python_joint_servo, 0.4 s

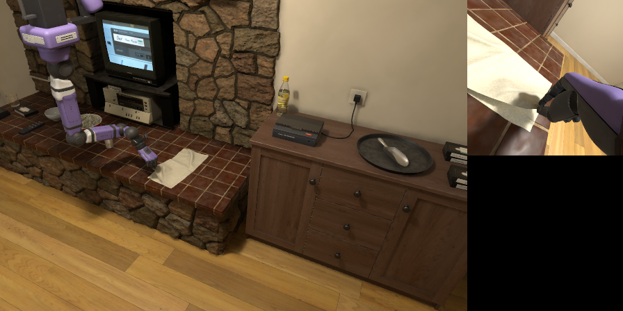R joints 20 -9 96 70 -53 4, 228 -266 79, 1 2 -100, -5 -100 -2, 0, tips 17 43 124, 21 55 121, 6 37 83, -8 29 70, -16 31 61. Torso joints 164. Base. Camera -968 -1367 1241, 75 36 -56, 45 -89 3
arm.servo_j([0.341, -0.152, 1.683, 1.214, -0.930, 0.077])
arm.gripper.move(0.000)
arm.move_thumb(0.017, 0.043, 0.124)
arm.move_index(0.021, 0.055, 0.121)
arm.move_middle(0.006, 0.037, 0.083)
arm.move_ring(-0.008, 0.029, 0.070)
arm.move_little(-0.016, 0.031, 0.061)
torso.move(0.164)
base.move(0.000, 0.000, 0.000)

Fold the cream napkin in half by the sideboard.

arm.servo_j([0.382, -0.149, 1.732, 1.225, -0.920, 0.000])
arm.move_thumb(0.017, 0.066, 0.113)
arm.move_index(0.020, 0.037, 0.114)
arm.move_middle(0.006, 0.036, 0.078)
arm.move_ring(-0.008, 0.028, 0.065)
arm.move_little(-0.016, 0.031, 0.058)
